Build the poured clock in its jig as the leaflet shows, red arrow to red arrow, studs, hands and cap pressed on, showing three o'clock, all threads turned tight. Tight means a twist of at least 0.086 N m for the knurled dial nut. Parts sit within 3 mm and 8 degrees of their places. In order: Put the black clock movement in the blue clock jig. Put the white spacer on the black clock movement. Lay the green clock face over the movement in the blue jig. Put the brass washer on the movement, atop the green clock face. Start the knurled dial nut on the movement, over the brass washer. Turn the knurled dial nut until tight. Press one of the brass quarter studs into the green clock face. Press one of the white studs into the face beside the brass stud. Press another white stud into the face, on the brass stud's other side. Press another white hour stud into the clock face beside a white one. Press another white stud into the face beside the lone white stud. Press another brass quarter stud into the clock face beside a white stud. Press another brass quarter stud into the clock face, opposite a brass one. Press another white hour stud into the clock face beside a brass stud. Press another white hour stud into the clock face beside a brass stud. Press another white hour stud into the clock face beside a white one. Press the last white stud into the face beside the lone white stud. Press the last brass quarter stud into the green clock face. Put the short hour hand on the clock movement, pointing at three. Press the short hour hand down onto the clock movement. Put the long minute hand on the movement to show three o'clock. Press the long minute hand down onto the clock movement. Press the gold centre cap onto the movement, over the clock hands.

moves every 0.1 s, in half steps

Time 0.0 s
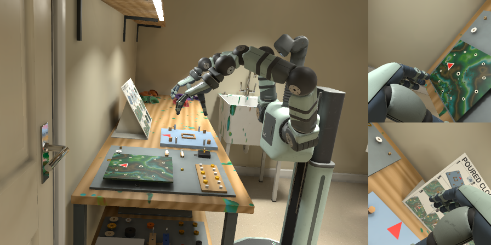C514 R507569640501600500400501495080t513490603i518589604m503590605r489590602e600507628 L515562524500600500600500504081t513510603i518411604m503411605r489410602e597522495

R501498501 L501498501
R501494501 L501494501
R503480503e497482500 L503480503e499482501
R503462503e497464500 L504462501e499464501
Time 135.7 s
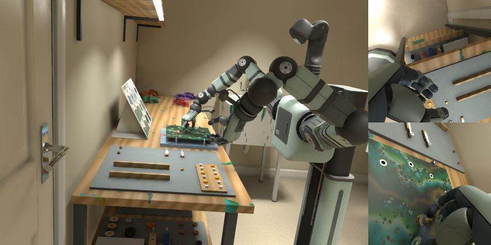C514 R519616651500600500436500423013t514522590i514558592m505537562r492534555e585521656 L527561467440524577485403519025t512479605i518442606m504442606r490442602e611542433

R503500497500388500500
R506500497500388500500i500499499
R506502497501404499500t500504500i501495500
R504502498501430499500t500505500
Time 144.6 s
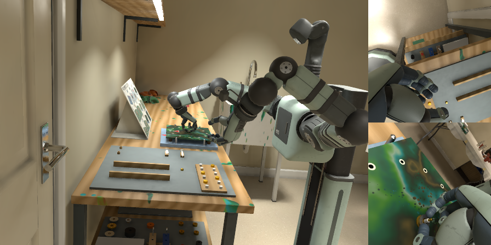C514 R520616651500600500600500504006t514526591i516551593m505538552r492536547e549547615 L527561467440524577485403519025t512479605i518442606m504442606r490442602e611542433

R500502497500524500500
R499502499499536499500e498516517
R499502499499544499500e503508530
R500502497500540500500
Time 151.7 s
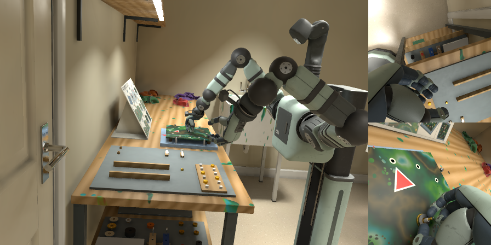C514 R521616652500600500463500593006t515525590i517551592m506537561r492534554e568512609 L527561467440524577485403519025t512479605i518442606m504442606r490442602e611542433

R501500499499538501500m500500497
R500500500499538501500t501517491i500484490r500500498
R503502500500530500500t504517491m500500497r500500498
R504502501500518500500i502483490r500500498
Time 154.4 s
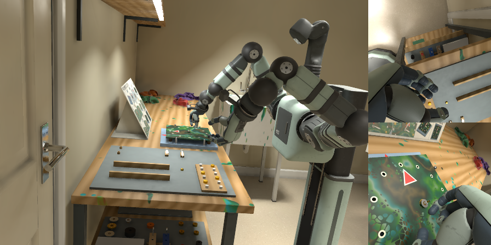C514 R525605633500600500462500592014t513520590i514558592m506536559r492534551e578504599 L527561466440524577485403519025t512479605i518442606m504442606r490442602e611542433

R526498397500426500500r500500504
R525502398500426500500m500500503r500500503
R526502397500426500500e538478505
R527500395499426499500e532480521
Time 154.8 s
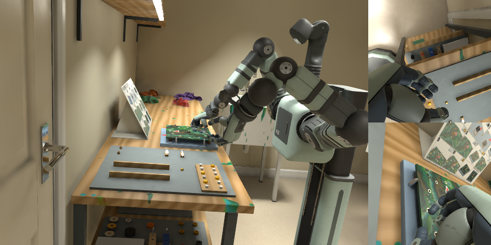C514 R531605610500600501418500557014t514520590i514558592m506536562r492534555e588499594 L527561467440524577485403519025t512479605i518442606m504442606r490442602e611542433

R526498397497424500500
R526498397499424501500
R525500395500426500500
R525500395499426499500
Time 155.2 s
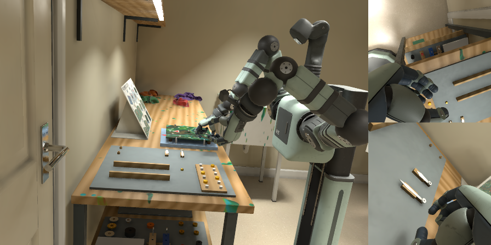C514 R536605586500600501400500503014t514520590i514558592m506536562r492534555e594496597 L527561467440524577485403519025t512479605i518442606m504442606r490442602e611542433

R526500397499426499500
R528500398500426500500
R526508400500428500500
R524518405500432500500
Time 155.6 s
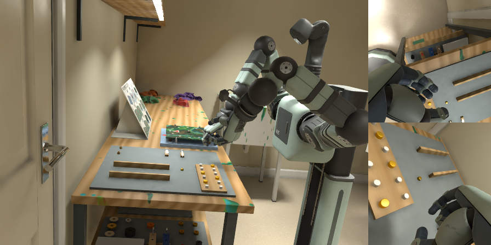C514 R542606564500600501414500450014t514520590i514558592m506536562r492534555e591497600 L527561467440524577485403519025t512479605i518442606m504442606r490442602e611542433

R518532424499446499500
R512546448499462499500
R510554471499476501500
R506552487499488501500
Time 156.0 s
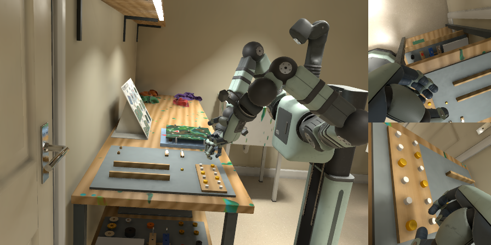C514 R544616553500600500430500429014t514520590i514558592m506536562r492534555e579504598 L527561467440524577485403519025t512479605i518442606m504442606r490442602e611542433

R504536496
R503516500500498500500
hold
hold
hold
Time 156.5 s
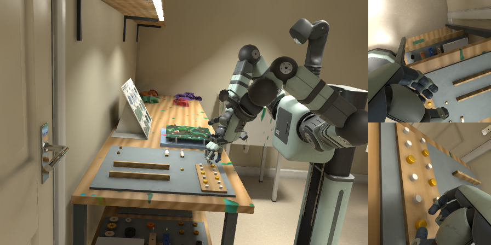C514 R544620553500600500431500428014t514520590i514558592m506536562r492534555e574507596 L527561467440524577485403519025t512479605i518442606m504442606r490442602e611542433

hold
R500498503
R499496504
hold
hold
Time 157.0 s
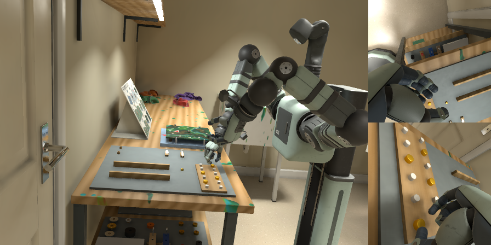C514 R544620553500600500431500428014t514520590i514558592m506536562r492534555e574507597 L527561467440524577485403519025t512479605i518442606m504442606r490442602e611542433

R500508503
R499516504t500502500i500498499
R497518503t501505500i501494500
R500516503
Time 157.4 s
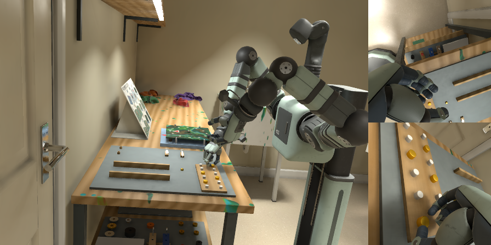C514 R543623553500600500431500428009t515523590i515555592m506536562r492534555e572509596 L527561467440524577485403519025t512479605i518442606m504442606r490442602e611542433

Rt500503500i501495500
Rt500502500i501495500
Ri501495500
Rt500498500i500499500
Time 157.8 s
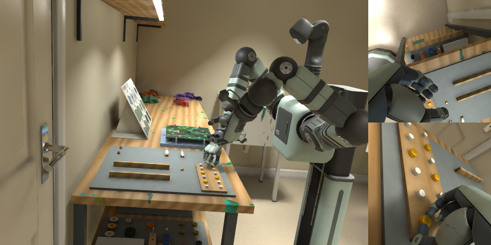C514 R543624553500600500431500428005t515525591i516550593m506536562r492534555e571510596 L527561467440524577485403519025t512479605i518442606m504442606r490442602e611542433

R501500501t500501499i500498498m500500499
Rt500504498i500496497m500500497r500500498
Rt501506498i501495497
Rm500500497r500500497
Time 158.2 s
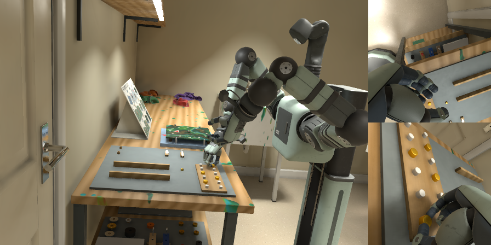C514 R543624553500600500431500428005t515526590i515550591m506537560r492534553e571510596 L527561467440524577485403519025t512479605i518442606m504442606r490442602e611542433

R501496501t500506498i501494498m500500497
R501488501t500506498r500500498
R503476503i501493497m500500497r500500498
R503456503r500500498
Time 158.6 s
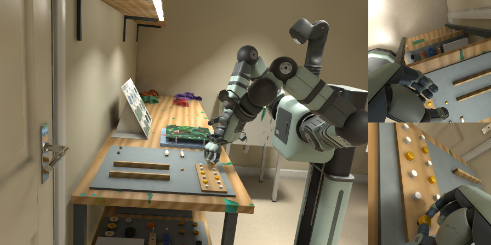C514 R543620553500600500431500428004t515526590i515549592m506537556r492534551e573508597 L527561467440524577485403519025t512479605i518442606m504442606r490442602e611542433

R502440507
R497432530m500500498r500500498
R490434559
R486456584
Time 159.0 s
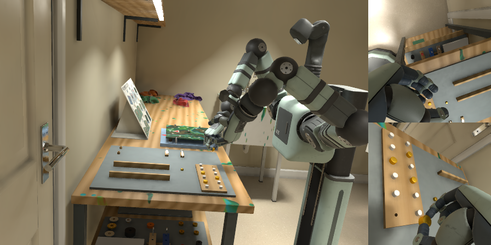C514 R541606562500600500431500428004t515526590i515549592m506537554r492534549e583500607 L527561466440524577485403519025t512479605i518442606m504442606r490442602e611542433

R481480601m500501499r500501499
R480494606
R480498606
R481498607
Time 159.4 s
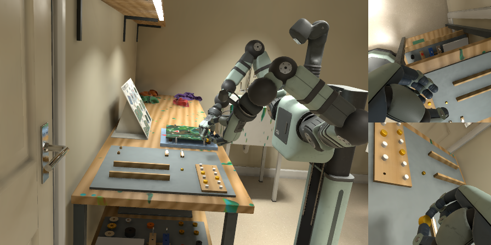C514 R537605585500600500431500428005t515526590i515549592m506538553r492535548e587501628 L527561467440524577485403519025t512479605i518442606m504442606r490442602e611542433

R481498607m500500499r500501499
R481500607
R480500606
R480500606
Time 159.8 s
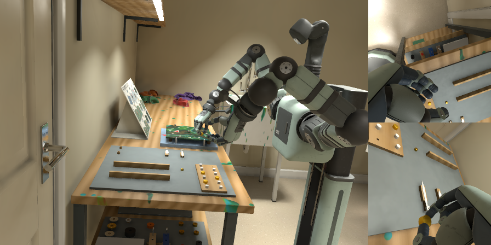C514 R532605608500600499431500428005t515526590i515549592m506538552r492536547e592505643 L527561467440524577485403519025t512479605i518442606m504442606r490442602e611542433

R481500607
R483498606
R481498604
R481500604
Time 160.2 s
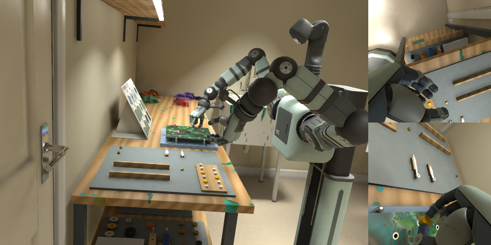C514 R527605631500600499431499428005t515526590i515549592m506538552r492536547e596510652 L527561467440524577485403519025t512479605i518442606m504442606r490442602e611542433

R481500604
R481500604
R481500604
R481500604
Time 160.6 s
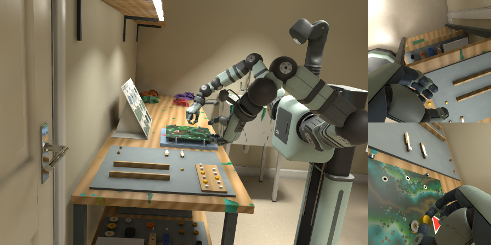C514 R523605654500600499431500428005t515526590i515549592m506538552r492536547e595516659 L527561467440524577485403519025t512479605i518442606m504442606r490442602e611542433

R482500603
R485506594
R484514580
R489524557
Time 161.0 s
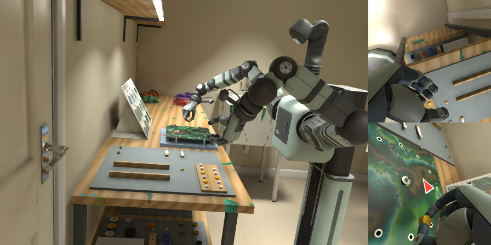C514 R519608673500600499431500428005t515526590i515549592m506538552r492536547e592526665 L527561467440524577485403519025t512479605i518442606m504442606r490442602e611542433

R496530534
R501518514
R500504503
hold
